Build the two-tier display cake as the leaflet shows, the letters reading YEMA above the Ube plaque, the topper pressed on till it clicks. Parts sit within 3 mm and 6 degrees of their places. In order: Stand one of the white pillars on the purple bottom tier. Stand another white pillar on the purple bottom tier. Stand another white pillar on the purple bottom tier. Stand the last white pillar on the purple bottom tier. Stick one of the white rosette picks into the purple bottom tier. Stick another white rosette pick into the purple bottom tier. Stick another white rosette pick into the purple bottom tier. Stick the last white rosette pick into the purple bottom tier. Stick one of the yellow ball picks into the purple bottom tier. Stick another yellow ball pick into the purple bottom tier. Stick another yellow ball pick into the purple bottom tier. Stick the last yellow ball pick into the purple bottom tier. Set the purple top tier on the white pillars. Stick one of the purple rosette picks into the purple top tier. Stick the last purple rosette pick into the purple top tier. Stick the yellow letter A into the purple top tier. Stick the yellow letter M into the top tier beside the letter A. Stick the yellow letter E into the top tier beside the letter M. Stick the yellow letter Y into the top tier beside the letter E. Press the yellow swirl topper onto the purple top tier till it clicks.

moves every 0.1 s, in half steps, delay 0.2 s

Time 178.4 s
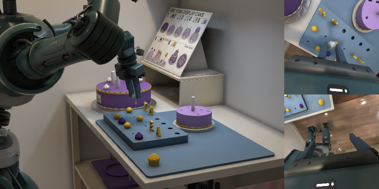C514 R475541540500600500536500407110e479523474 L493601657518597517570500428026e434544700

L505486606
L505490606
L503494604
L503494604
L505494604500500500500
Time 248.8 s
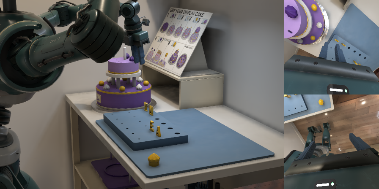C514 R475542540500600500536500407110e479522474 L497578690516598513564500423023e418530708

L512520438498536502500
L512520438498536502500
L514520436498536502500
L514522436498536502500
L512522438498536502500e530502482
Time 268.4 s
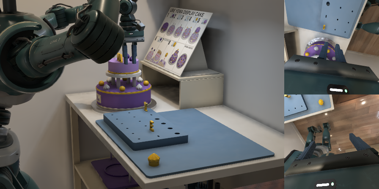C514 R475542540500600500536500407110e479522474 L488578683504600491408500462023e414534710

L529542412
L529542412
L527544412
L529544412500502498500
L529546412
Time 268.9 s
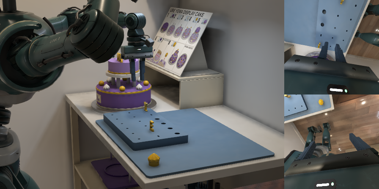C514 R475542540500600500536500407110e479522474 L496589658504599491408500462023e429536703

L528548416e557514453
L528550416
L526548416
L525548422
L520546437
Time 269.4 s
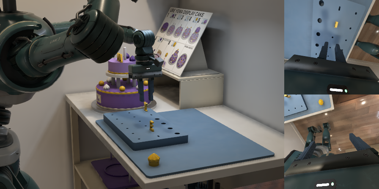C514 R475542540500600500536500407110e479522474 L504602634504599490407500463023e445541691

L515536458
L507524477
L503510490
hold
hold
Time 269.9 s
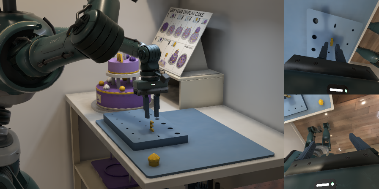C514 R475542540500600500536500407110e479522474 L508612622504599490407500463023e454547680

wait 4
L500508500
L500518500
L500530500
L500536500e501512496
L498534500
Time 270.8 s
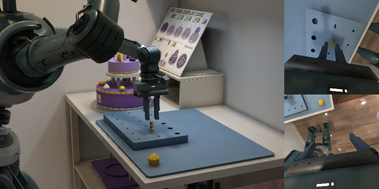C514 R475542540500600500536500407110e479522474 L508614621504599490407500463023e454549679

L500522500500500500477
L500512500
hold
hold
hold
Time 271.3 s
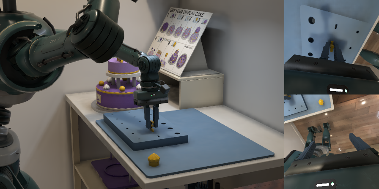C514 R475542540500600500536500407110e479522474 L508621622504599490407500463012e454552679

hold
hold
L500492500
L500484500
L500472500
L500460504
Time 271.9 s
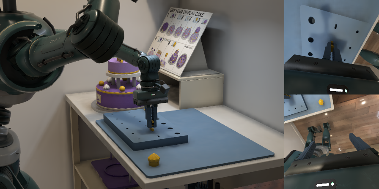C514 R475542540500600500536500407110e479522474 L508620621504599490407500463007e454551679

L496444515
L489432528
L486422546e475456539
L480422563e462452547
L475426576
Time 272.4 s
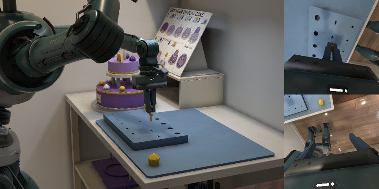C514 R475542540500600500536500407110e479522474 L506605626504599490407500463007e452545682

L474432580
L474438582
L472442586
L471444588
L471446590500498502500e440478538
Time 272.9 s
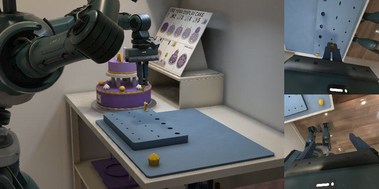C514 R475541540500600500536500407110e479522474 L500586647504599490407500463007e439536696

L469450591
L469452593
L469454594
L469458594
L469460594e450492518
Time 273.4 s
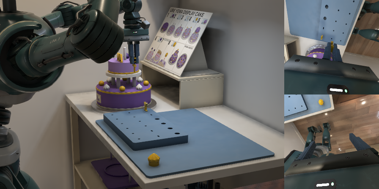C514 R475542540500600500536500407110e479522474 L491572672504599490408500462007e423531706

L467464595e457486513
L468468597
L468470599
L466476601
L466482601
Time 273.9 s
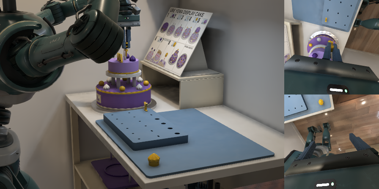C514 R475542540500600500536500407110e479522474 L483562698504599490407500462007e411529711

L468496601
L468510599
L474532580e480510504
L479550561e480510504
L488548536
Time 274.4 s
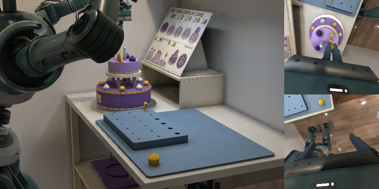C514 R475542540500600500536500407110e479522474 L474561726504599490408500462007e404530712

L496534515
L500518504
hold
L500500500
hold
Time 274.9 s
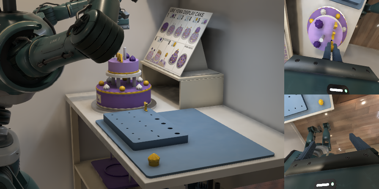C514 R475542540500600500536500407110e479522474 L472570732504599491408500462007e401533713

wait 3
L500506500
L500514500500498500500
L500520500
L500520500
L500524500
L500526500
L500522500
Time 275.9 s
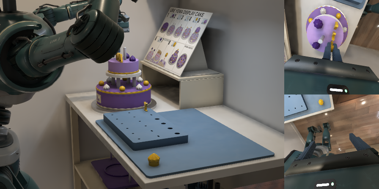C514 R475542540500600500536500407110e479522474 L472574732504599491408500461007e400534714

L500516500
hold
hold
hold
L500500500500500500512
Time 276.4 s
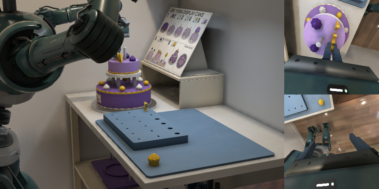C514 R475542540500600500536500407110e479522474 L472578732504599491408500461007e400536714

hold
hold
hold
hold
hold
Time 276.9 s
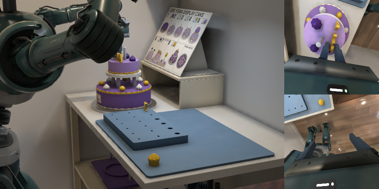C514 R475542540500600500536500407110e479522474 L472578732504599491408500461019e400536714

L500486500
L500466500
L505444493
L512434482500500500504
L527448454
L542474430
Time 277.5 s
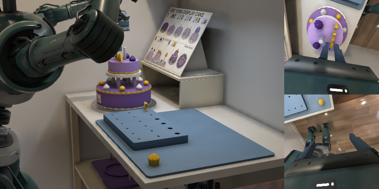C514 R475542540500600500536500407110e479522474 L472570731504599491408501461020e401534714

L549506421500502500500e527492493
L548534419
L547550424
L545560428
L542566432
